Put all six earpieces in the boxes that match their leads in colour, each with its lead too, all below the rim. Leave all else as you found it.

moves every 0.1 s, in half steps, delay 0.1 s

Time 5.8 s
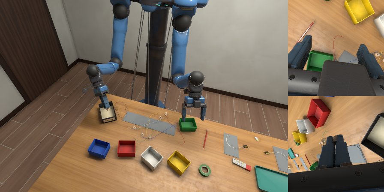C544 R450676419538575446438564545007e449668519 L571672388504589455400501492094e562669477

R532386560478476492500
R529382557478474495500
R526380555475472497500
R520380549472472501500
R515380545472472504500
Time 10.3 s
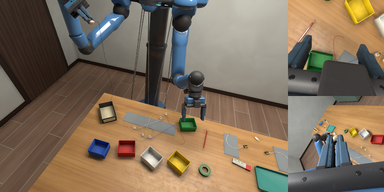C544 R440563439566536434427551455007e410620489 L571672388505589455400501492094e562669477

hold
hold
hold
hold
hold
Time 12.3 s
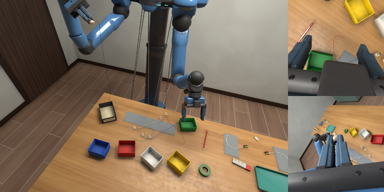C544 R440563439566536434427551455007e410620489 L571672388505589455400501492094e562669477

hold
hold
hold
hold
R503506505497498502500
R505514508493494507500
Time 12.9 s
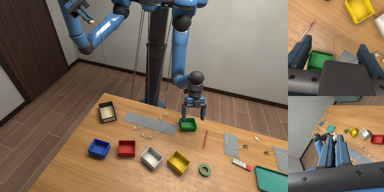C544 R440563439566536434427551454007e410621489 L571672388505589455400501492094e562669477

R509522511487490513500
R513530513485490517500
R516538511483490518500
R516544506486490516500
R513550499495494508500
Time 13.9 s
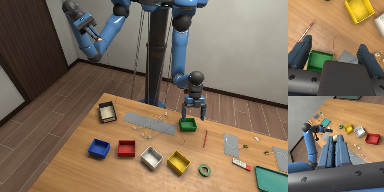C544 R446586438567538436427547451007e421641496 L571672388505589455400501492094e562669477

R488548467531522471500
R483548466532524472500
R477548467532524472500
R472548471529526472500
R463546476528528473500
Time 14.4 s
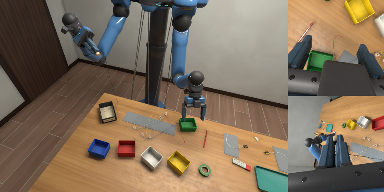C544 R441600429564540434437576485007e425647500 L571672388505589455400501492094e562669477

R458544482526528474500
R451540491524528475500
R444536498524530475500
R441532507523532476500
R440532514520530475500
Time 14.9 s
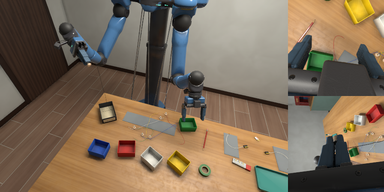C544 R428611425554542427459589521007e423652506 L571672388505589455400501492094e562669477

R442532521518530476500
R443532527518530476500
R449530532518528476500
R459530536518528479500
R472532542516526480500
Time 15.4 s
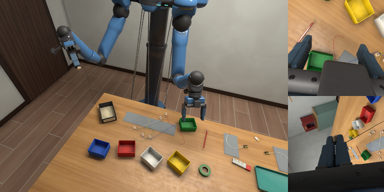C544 R412620432543544421490589544007e422657516 L571672388505589455400501492094e562669477

R486532545515522479500
R501532547516518480500
R517534549517516482500
R530534547515514483500
R542534547515510483500
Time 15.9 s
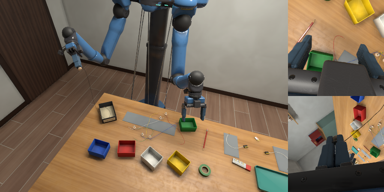C544 R412629445536549421516581557007e428665526 L571672388505589455400501492094e562669477

R551534543517508482500
R556534540517506482500
R558534532518506479500
R559534526519506478500
R557534515519506478500
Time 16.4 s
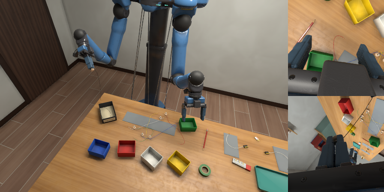C544 R427639456539555426535566567007e439671534 L571672388505589455400501492094e562669477

R551534505519506478500
R542534492522510479500
R533532481524512478500
R525530472524514478500
R518530465523518480500
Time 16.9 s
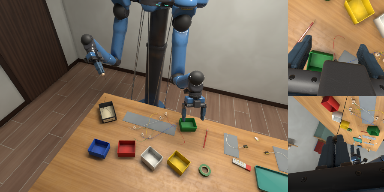C544 R439649454544561434553542574007e445672535 L571672388505589455400501492094e562669477

R511530462524520482500
R506528461524522482500
R502528463524524485500
R499530469522524486500
R499526477520522487500
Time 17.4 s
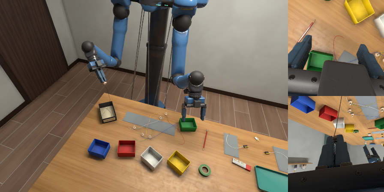C544 R441657444542568440573514567007e446671530 L571672388505589455400501492094e562669477

R497520485517520489500
R497512492510512494500
hold
hold
R501498502
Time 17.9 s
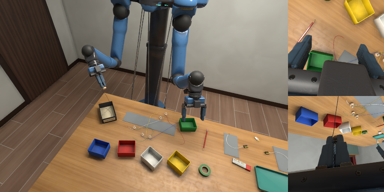C544 R441661441540571443581502559007e446671528 L571672388505589455400501492094e562669477

hold
hold
hold
hold
hold
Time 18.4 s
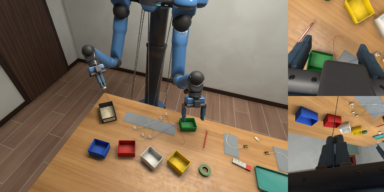C544 R441661441540571443581503559007e446671528 L571672388505589455400501492094e562669477

hold
R500510500503502505500
R500520500509506511500
R500530500515512512500
R499536498519522511500
R499542498526534507500
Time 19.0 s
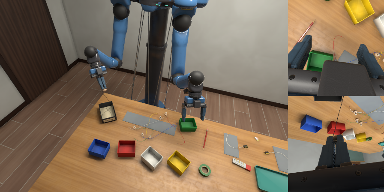C544 R441667440528580447586503551007e449671528 L571672388505589455400501492094e562669477

R500544500528544503500
R498546501529554498500
R497548499527560494500
R497548499523562492500
R498546501522562490500
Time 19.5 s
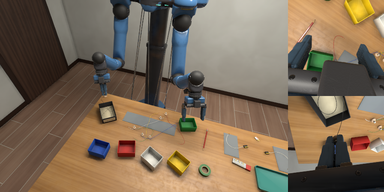C544 R440681440507592462600493501007e453671527 L571672388505589455400501492094e562669477

R498546501522562490500
R500544500520562490500
R500540500516560488500
R498536501511560488500
R498532501510560489500
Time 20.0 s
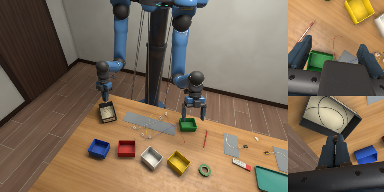C544 R440693440499597477582487444007e455670524 L571672388505589455400501492094e562669477

R501532502511560488500
R501532502510560489500
R500530500511560491500
R500530500509560492500
R501528502507560493500
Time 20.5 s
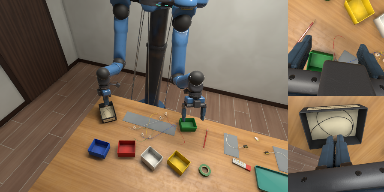C544 R440701440498599488536489407007e455669522 L571672388505589455400501492094e562669477

R501526502507560493500
R502524499506558494500
R502524499504558495500
R502522499504558495500
R502520499504558495500
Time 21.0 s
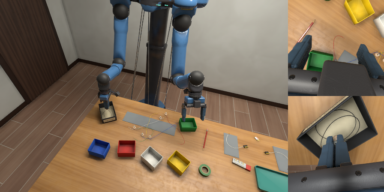C544 R440709440498600494480494402007e455669520 L571672388505589455400501492094e562669477

R500520500502558496500
R499520498502558496500
R499520498503558498500
R500518500502558499500
R502516499502558499500
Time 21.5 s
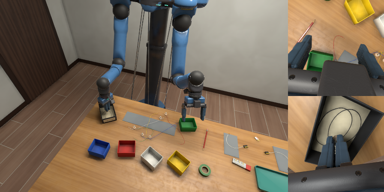C544 R440714440499600498430498428007e454668519 L571672388505589455400501492094e562669477

R499514498502558499500
R499510498502558499500
R500512500502558499500
R499512498500556500500
R499510498500552500500
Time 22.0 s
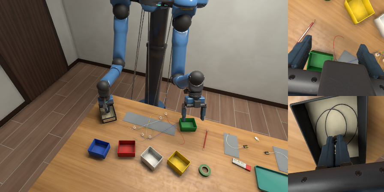C544 R440718439499600500403499476007e454668518 L571672388505589455400501492094e562669477

R500508500502544499500
R500504500500524500500
R500500500500508500500
R501500502
hold
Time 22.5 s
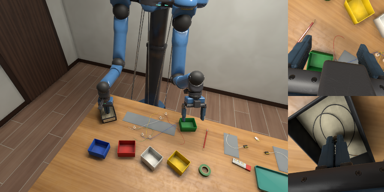C544 R440719439500600501400500497007e454668517 L571672388505589455400501492094e562669477

R500500500500500500510
hold
hold
hold
hold
hold
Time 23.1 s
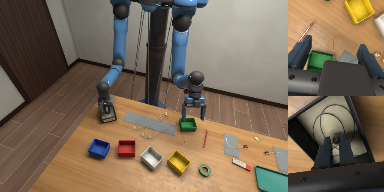C544 R440719439500600501400500497017e454667517 L571672388505589455400501492094e562669477

R501498502
R501484502497498499500
R500468500496496500500
R500442500494480502500
R502424499492456503500
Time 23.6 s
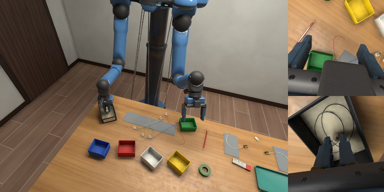C544 R440712439499600497401499490017e454668518 L571672388505589455400501492094e562669477

R508428495493430504500
R517442489494410506500
R524454482495402508500
R529464479497400509500
R534472478498400508500
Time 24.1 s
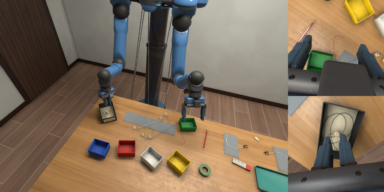C544 R445697436498600491441492420017e456667515 L571672388505589455400501492094e562669477

R537476476498400508500
R537480476499400510500
R537482476498400511500
R538482473498400511500
R539486472499400510500
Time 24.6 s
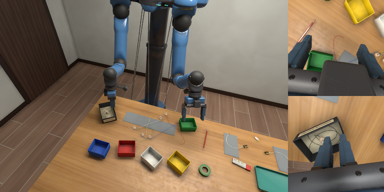C544 R456691429499599488533489406017e459664510 L571672388505589455400501492094e562669477

R539488472500400512500
R540488474500400512500
R540488474499400510500
R540490474499400510500
R539490472500400512500
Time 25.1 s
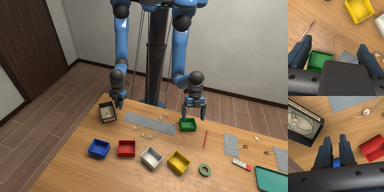C544 R467688421501599488596496474017e463659503 L571672388505589455400501492094e562669477

R542492473499400513500
R542492473499400513500
R541490471500398512500
R539490472499400510500
R540492474499400510500
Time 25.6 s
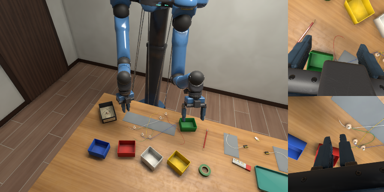C544 R478686414501599488576507565017e468653496 L571672388505589455400501492094e562669477

R540490474498400511500
R542490473498400511500
R542492473499400510500
R541490471499400510500
R541490471498400511500
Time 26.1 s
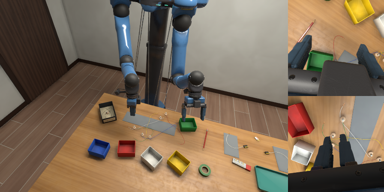C544 R490684406502599489489511599017e474645488 L571672388505589455400501492094e562669477

R541490471498400511500
R540490474499406510500
R539490475498414508500
R532492479499436506500
R522494486498460504500
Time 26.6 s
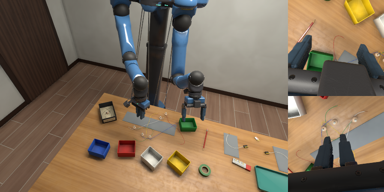C544 R501681399502600490419507559017e480634481 L571672388505589455400501492094e562669477

R512496492498480501500
hold
hold
hold
R498504501 L500504500
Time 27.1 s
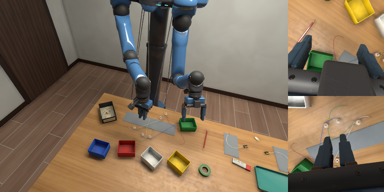C544 R502681398503599490414507551017e481633481 L571672388505589455400501492094e562669477

R500516500e498518501 L500514500e500516500
R500530500e500534500 L501530502e500532500
R500542500e500542500 L500542500e501542502
R500552500e499544503 L500552500e500544507
R500550500e499544503 L500550500e499542506
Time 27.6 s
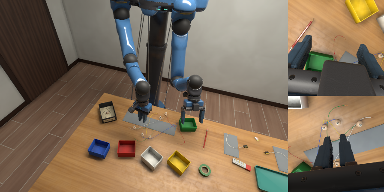C544 R502691398503599490415507551017e480641481 L571682388505589455400501492094e562678478

R500540500e500542500 L498540501e500540500
R500536500e500542500 L498536501e501540497
R500540500e500542500 L500540500e500542500
R500540500e500542500 L500540500e500542500
R500536500e500542500 L500538500e501540497
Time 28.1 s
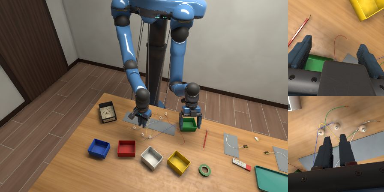C544 R502703398503599490415507551017e480653481 L571693388505589455400501492094e562690478

R500526500e500540500 L500526500e502536492
R500512500 L501512502
hold
hold
hold
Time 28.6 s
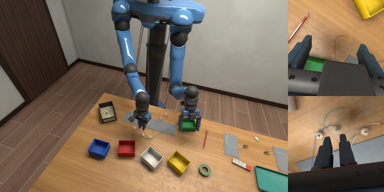C544 R502706398503599490415507551017e481658480 L571697388505589455400501492094e562694477

L500500500
R500502500500500500511
R500508500
R500516500
R502528499
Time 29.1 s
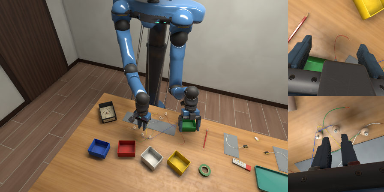C544 R502708398503599490415507551028e480658481 L571697388505589455400501492094e562694477

R501542497
R501548497
R500546496
R502534496
R501522497
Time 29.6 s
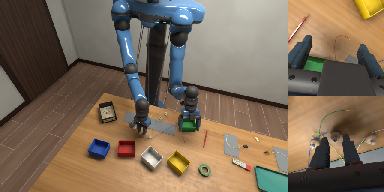C544 R502720397503599490415507551028e481657480 L571697388505589455400501492094e562694477

R500510500
R500502500
hold
hold
R500500500500500500478
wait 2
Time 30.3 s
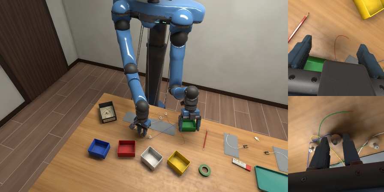C544 R502721397503599490415507551028e481656480 L571697388505589455400501492094e562694477

hold
hold
hold
R496500500499502498500
R490498499496502498497
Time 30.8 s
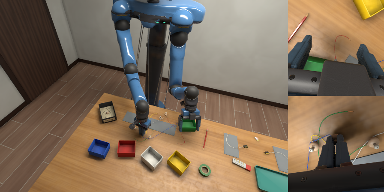C544 R502721396503599490415508552008e480657480 L571697388505589455400501492094e562694477

R480498499494504499500
R470498498493506500500
R461498499493506500500
R453498497494508499500
R445498495494510499500
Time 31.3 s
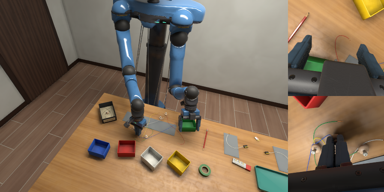C544 R493721396503599483418512556007e475664484 L571697388504589455400501492094e562694477

R439498494494512499500
R431498492493512500500
R424496492493514500500
R419492492493516500500
R416486492493516500500
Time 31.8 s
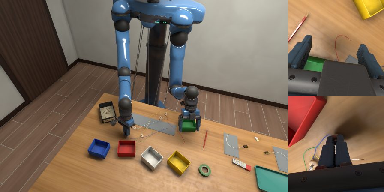C544 R473720394501597477426517565007e466669487 L571697388504589455400501492094e562694477

R415480493493516500500
R416472495493516500500
R420462494493516500500
R427450494493514500500
R437438495493514500500
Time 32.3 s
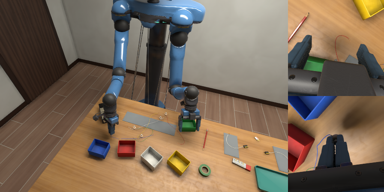C544 R451710392498595470436522574007e457670487 L571697388505589455400501492094e562694477

R447428496493512500500
R456422495493510500500
R467418493496508500500
R475414490496506500500
R479414490493506500500
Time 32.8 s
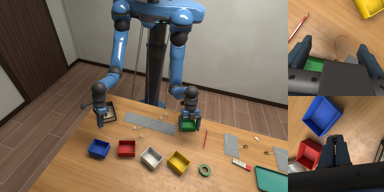C544 R440689390495593464443527578007e452665483 L571697388505589455400501492094e562694477

R482414490493506500500
R485412488493504500500
R488412484491502501500
R491412482491502501500
R493414481493504500500
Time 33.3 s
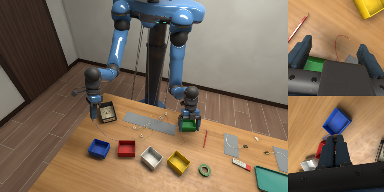C544 R436664386494590457446533577007e449655477 L571697388505589455400501492094e562694477

R491414479494502502500
R490416478492502503500
R490422478491502501500
R491432479491500501500
R494446483491500501500
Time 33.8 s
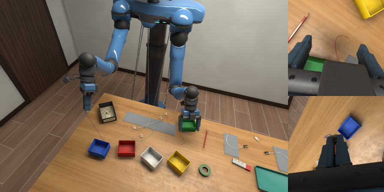C544 R433642380492587451447538576007e448640471 L571697388505589455400501492094e562694477

R497460488491500501500
R497476492494500502500
R498486494494500502500
hold
hold
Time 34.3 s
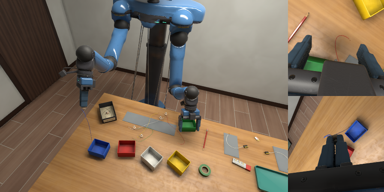C544 R433636377491584446447542574007e447638470 L571697388505589455400501492094e562694477

hold
hold
hold
hold
hold
